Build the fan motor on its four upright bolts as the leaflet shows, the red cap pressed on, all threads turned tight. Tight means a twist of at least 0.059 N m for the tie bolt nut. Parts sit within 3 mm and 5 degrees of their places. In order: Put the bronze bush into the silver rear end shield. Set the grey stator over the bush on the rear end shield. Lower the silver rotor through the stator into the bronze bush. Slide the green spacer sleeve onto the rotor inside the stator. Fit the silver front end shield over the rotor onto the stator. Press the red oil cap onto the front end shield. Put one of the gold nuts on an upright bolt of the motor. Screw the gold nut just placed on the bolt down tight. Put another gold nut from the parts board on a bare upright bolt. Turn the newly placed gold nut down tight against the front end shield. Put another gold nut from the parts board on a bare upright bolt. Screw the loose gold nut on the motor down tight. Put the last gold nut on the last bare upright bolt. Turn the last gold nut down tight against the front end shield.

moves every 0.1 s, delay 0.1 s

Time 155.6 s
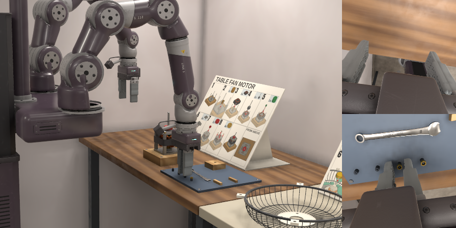C511 R511626646499600499550500413018e490502638 L458588764500600500549500413094e422483728

hold
hold
R500499500500500500482
hold
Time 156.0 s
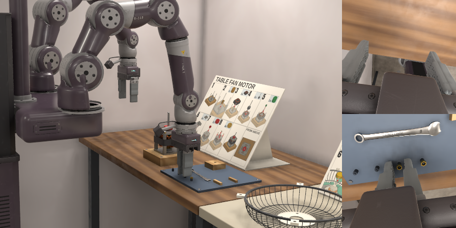C511 R511626646500600499550500413013e491502638 L458588764500600500549500413094e421483728

hold
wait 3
R499491500500494500500
R499482501500486500500
R499478506500474500500
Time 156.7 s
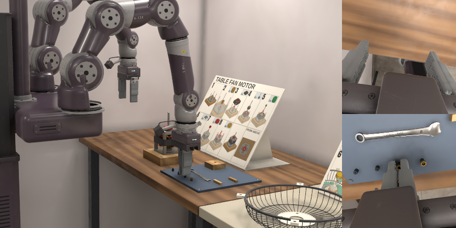C511 R511625646500600499553500415007e490501638 L458588764500600500549500413094e422483728

R499479512500463500500
R498480520500453500500
R497481527500448500500
R497481533500446500500
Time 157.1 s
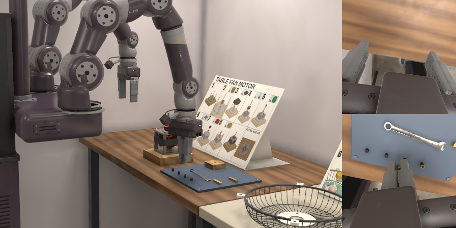C511 R510616652500600500588500453007e485495639 L458588764500600500549500413094e422483728

R497482535500445500500
R497484536500446500500
R498485538501446501500
R497487538500446501500
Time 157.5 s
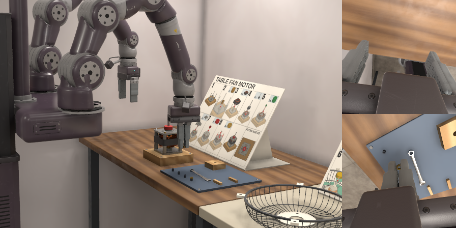C511 R510609667500600499594500533007e479492646 L458588764500600500549500413094e422483728

R497488538500445500500
R497488538501445500500
R497489537501445500500
R498491535500446500500
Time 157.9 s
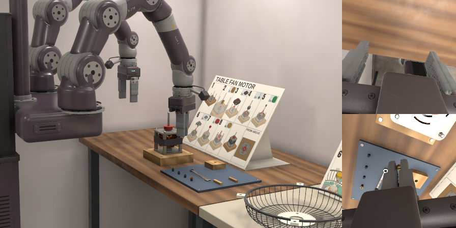C511 R509603684500600499539501592007e476492653 L458588764500600500549500413094e422483728

R498492533500446500500
R498495525501453500500
R498498517501462500500
R499501509500473500500
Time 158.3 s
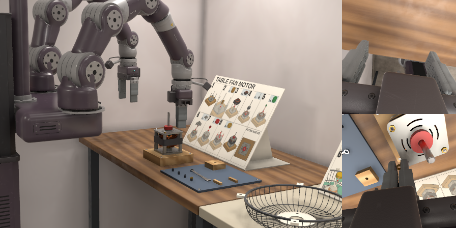C511 R508600697500600499471501596007e475495660 L458588764500600500549500413094e421483728

R500503503500482500500
R500503500500490500500
hold
R499499498
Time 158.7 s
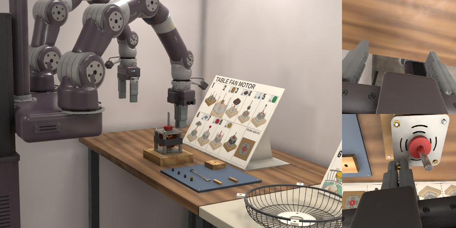C511 R508601701500600499438501578007e475496661 L458588764500600500549500413094e421483728

hold
hold
R499502499
R499504499501501500500
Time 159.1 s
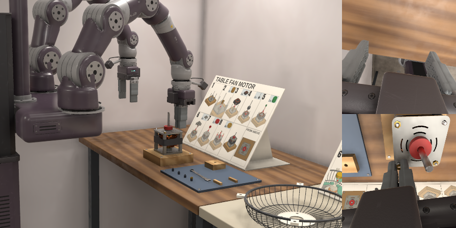C511 R508601700500600499438501578007e475496661 L458588764500600500549500413094e421483728

R499505499
R500504499501500500500
hold
hold
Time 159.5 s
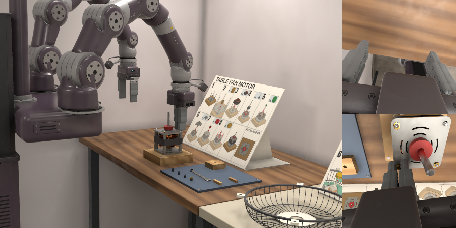C511 R508603700500600500438500579007e476497662 L458588764500600500549500413094e421483728

hold
R499500499
R499498499
hold
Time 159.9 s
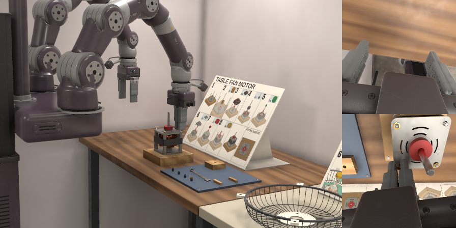C511 R508603700500600500438500579007e476497662 L458588764500600500549500413094e422483729

hold
hold
R499496499
R500495499
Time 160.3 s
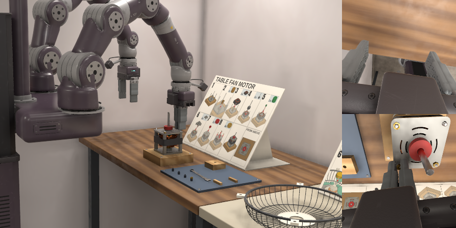C511 R508602700500600500438500579007e475497661 L458588764500600500549500413094e421483728

R500496499
hold
hold
hold
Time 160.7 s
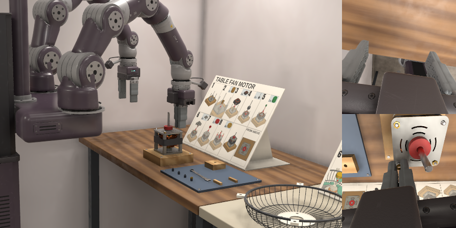C511 R508601700500600500438500579007e475496661 L458588764500600500549500413094e421483728

R500501499
R500503498
R500503498
R500503499
R499503499
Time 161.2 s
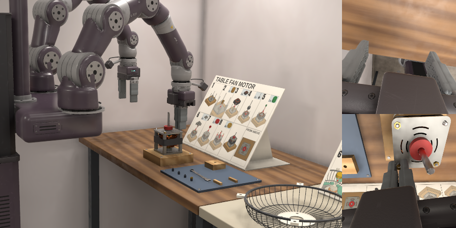C511 R508602700500600500438500579007e476497661 L458588764500600500549500413094e421483728

R499503499
hold
hold
R499501499
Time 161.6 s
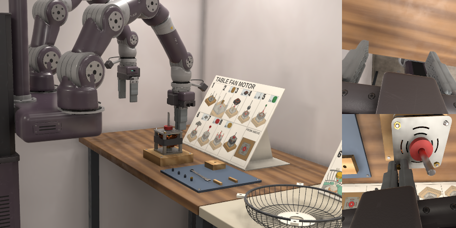C511 R508603700500600500438500579007e476497662 L458588764500600500549500413094e422483728

R499499498
R499498498
hold
hold
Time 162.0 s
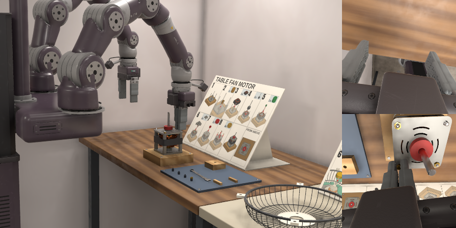C511 R508603700500600500438500579007e476497661 L458588764500600500549500413094e422483728

hold
R500500499
hold
R500500499
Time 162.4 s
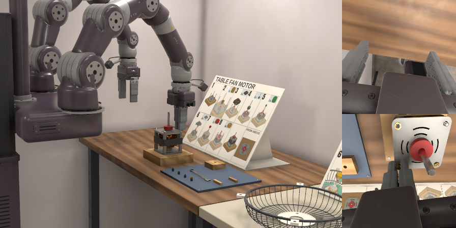C511 R508603700500600500438500579007e476497661 L458588764500600500549500413094e421483728

hold
hold
R499500499
R499502499
R499503499
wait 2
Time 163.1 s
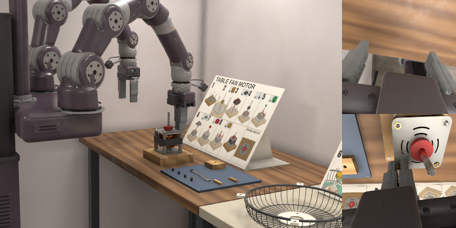C511 R508603700500600500438500579007e476497661 L458588764500600500549500413094e422483728

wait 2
R499503498
R499502498
R498502499
R498503500
R499503499
R500502499
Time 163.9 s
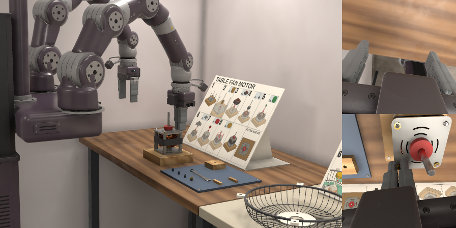C511 R508603700500600500438500579007e476497661 L458588764500600500549500413094e422483728

hold
R501503499
R501503498
R501502497
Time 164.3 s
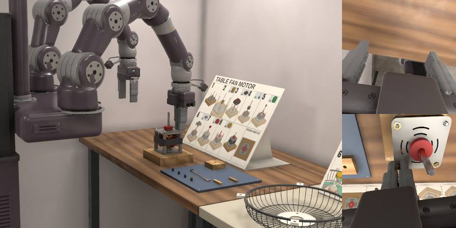C511 R508603700500600500438500579007e476497662 L458588764500600500549500413094e422483728

R501502496 L500499499
R500502496
R499501498
hold
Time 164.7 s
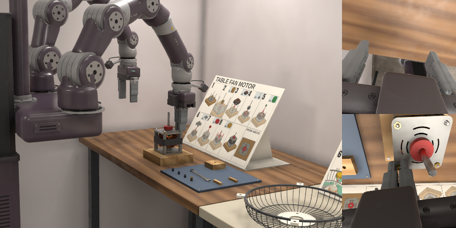C511 R508603700500600500438499579007e476497661 L458588765500600500549500413094e421483728

R499502498500500501500
hold
R499503498
R499504498
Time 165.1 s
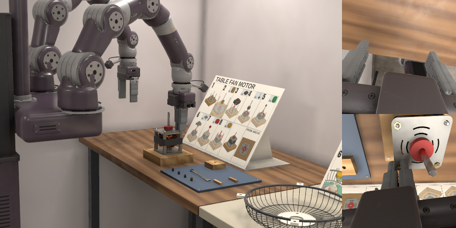C511 R508603700499600500438499579007e476497661 L458588764500600500549500413094e421483728

hold
R499503498
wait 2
R499503499
R500502498
hold
R499502497
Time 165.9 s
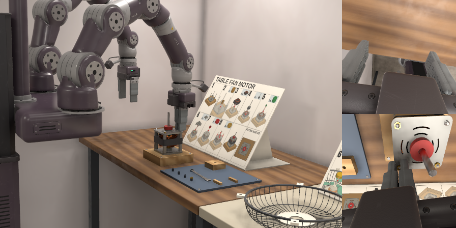C511 R508603700499600500438499579007e476497662 L458588764500600500549500413094e422483728

R498503498
hold
R498502498
R498502499500500500500
R498503500
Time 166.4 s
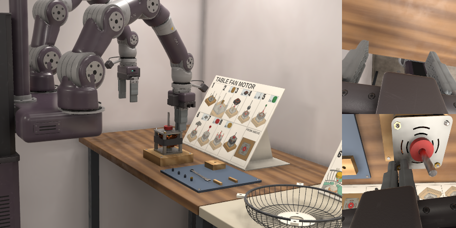C511 R508603700500600501438499579007e476497661 L458588764500600500549500413094e421483728

R499503500
hold
R500502500
R501502500
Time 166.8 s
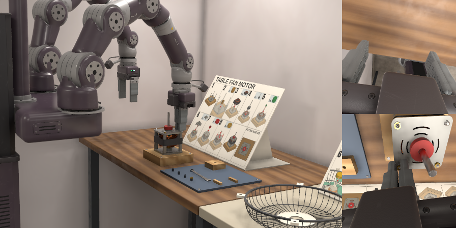C511 R508603700500600500438500579007e476497662 L458588764500600500549500413094e421483728

R501502499
hold
R502502498
hold
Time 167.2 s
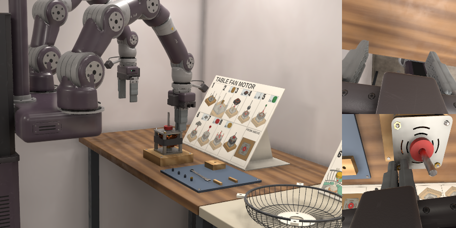C511 R508603700499600500438499579007e476498662 L458588764500600500549500413094e422483728

R501502497
hold
R500503496
hold
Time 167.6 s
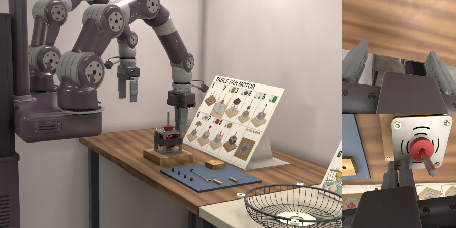C511 R508603700499600501438499579007e476497661 L458588764500600500549500413094e422483728

R499502496
R498502496
R498503496
R497503496
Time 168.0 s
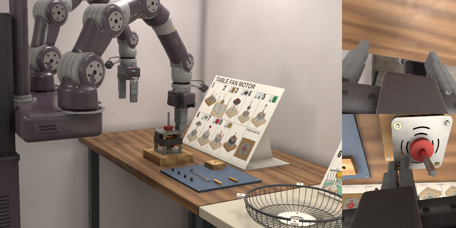C511 R508603700500600501438499579007e476497661 L458588764500600500549500413094e421483728

R496503497
R496503498
hold
R496503499
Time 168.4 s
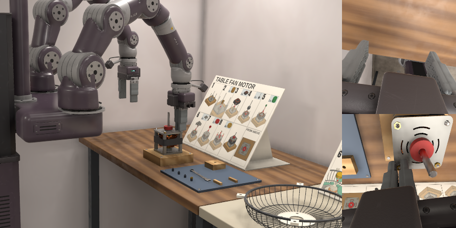C511 R508603700500600501438500579007e476497661 L458588764500600500549500413094e421483728

R496503500
R497503501
hold
R497503502
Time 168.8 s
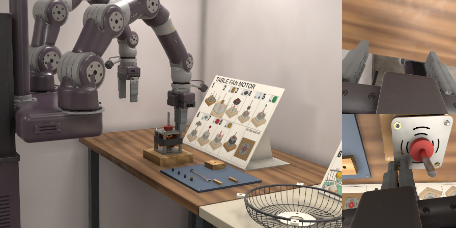C511 R508603700500600500438500579007e476497662 L458588764500600500549500413094e421483728

R498503503
R499503503
R499499500500500500500
hold
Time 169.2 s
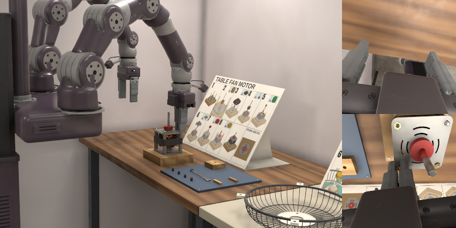C511 R508603700500600500438500579007e476498662 L458588764500600500549500413094e422483728

hold
hold
hold
R499499501501523500500
R499499501501546499500
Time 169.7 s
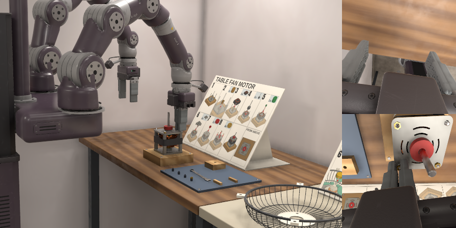C511 R508603700500600499439501579007e476497662 L458588764500600500549500413094e421483728

R499499501501555499500
R499499500501556500500
R499499500501556500500
R499499500501556500500
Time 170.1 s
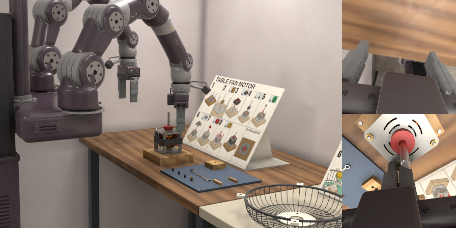C511 R508603700501600499509501600007e476497662 L458588764500600500549500413094e421483728

R499499500501556500500
R499499500500556500500
R499499500500556500500
R499499500501557500500
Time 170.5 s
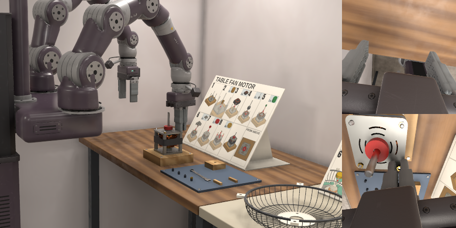C511 R508603700501600499573500568007e476498662 L458588764500600500549500413094e421483728

R499499500501556499500
R499499500501556499500
R499499500501555500500
R499499501501555500500
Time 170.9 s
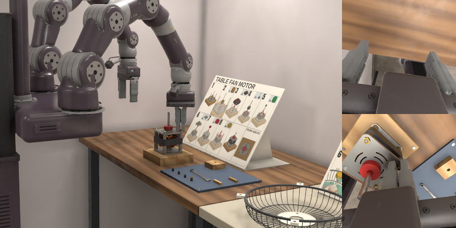C511 R508604700501600498598499480007e475498662 L458588764500600500549500413094e421483728

R499499501501556500500
R499499501501556500500
R499499501501556500500
R499499501501555500500
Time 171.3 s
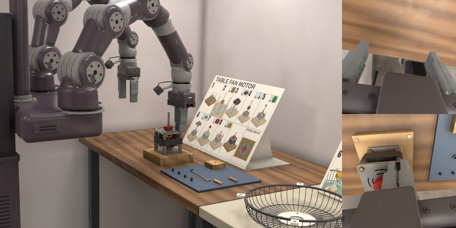C511 R508604700500600498551498414007e476498662 L458588764500600500549500413094e421483728

R499499501501556499500
R499499501501555499500
R499499501502556499500
R499499501502556500500
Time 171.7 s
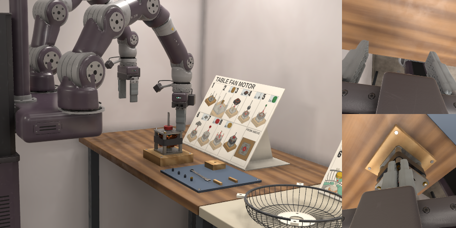C511 R508604700499600498471498404007e476498662 L458588764500600500549500413094e421483728

R499499501501555500500
R499499501501556500500
R499499501501556499500
R499499501501556499500
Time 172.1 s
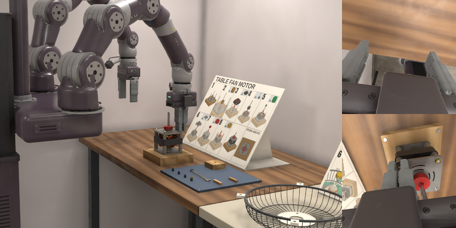C511 R508604700499600499410499457007e476498662 L458588764500600500549500413094e421483728

R499499501501555499500
R499499501501552500500
R499499501501533500500
hold
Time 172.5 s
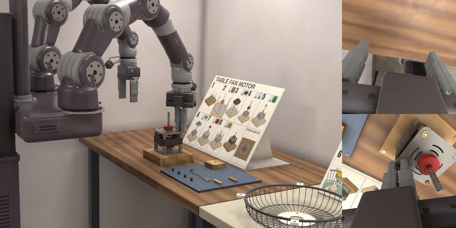C511 R508604700500600499407500537007e476498662 L458588764500600500549500413094e421483728

hold
hold
R499499499500500500500
hold
hold
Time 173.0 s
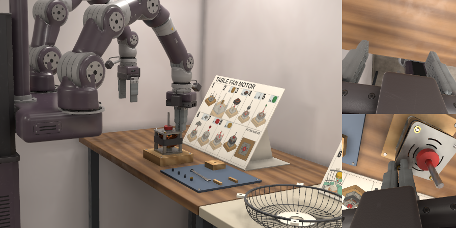C511 R508604700500600499412500547007e476498662 L458588764500600500549500413094e421483728

hold
R499499499500500500500
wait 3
R499499500501475500510
R499499500501449500506
R499500500500441500500
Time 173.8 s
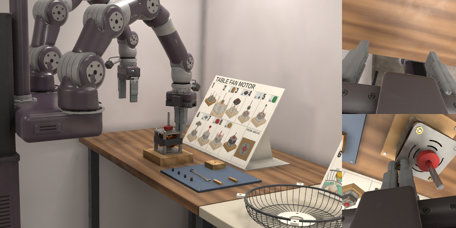C511 R508604700500600499406500534007e476498662 L458588764500600500549500413094e421483728

R499500499500440500500
R500499499500440501500
R500499499499440501500
R500499499499440500500
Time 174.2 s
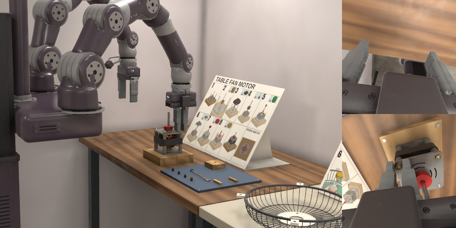C511 R508604701499600499415499448013e476498662 L458588764500600500549500413094e421483728

R499499499500440500500
R499500499500440500500
R500500499500439500500
R500499499499440501500
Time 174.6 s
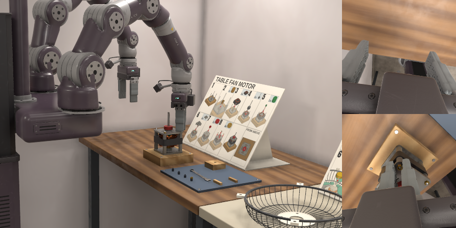C511 R508604701500600499477499403013e476498662 L458588764500600500549500413094e421483728

R500499499499440501500
R499500499500441500500
R499500498500440500500
R499499498500440500500
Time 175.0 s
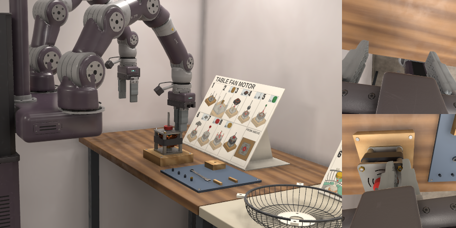C511 R508604701500600498562499422013e476498662 L458588764500600500549500413094e421483728

R500499499500440500500
R500499499499441500500
R500499499499441500500
R500499500500440500500
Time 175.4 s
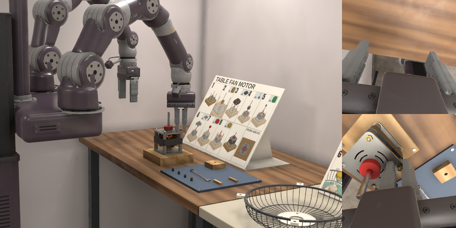C511 R508604700500600498599500510013e476498662 L458588764500600500549500413094e421483728

R499499499500441500500
R499499499500441500500
R500499499500441500500
R500500499500439500500
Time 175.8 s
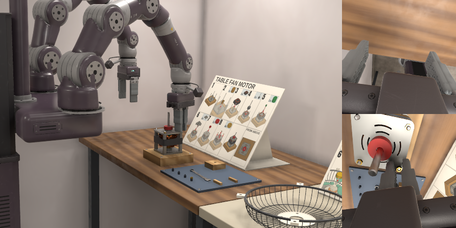C511 R508604701501600499554500584013e476498662 L458588764500600500549500413094e421483728

R499500499500448500487
R499499499500490500500
R500499500500535500500
R500499500500556499500
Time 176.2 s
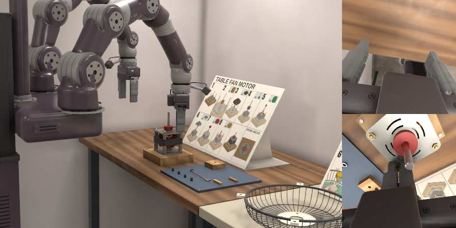C511 R508604700500600500498500600007e476498662 L458588764500600500549500413094e421483728

R500499500501560499500
R500499500501561499500
R500499500501561500500
R500499499501560500500
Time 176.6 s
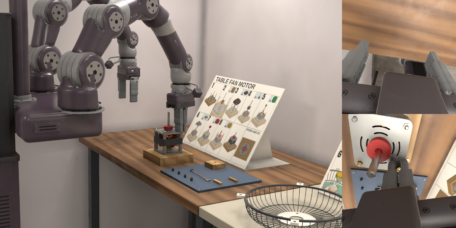C511 R508604700501600499575500567007e476498662 L458588764500600500549500413094e421483728

R500499499501560500500
R499499499501560499500
R499499499500560499500
R499499499500559500500
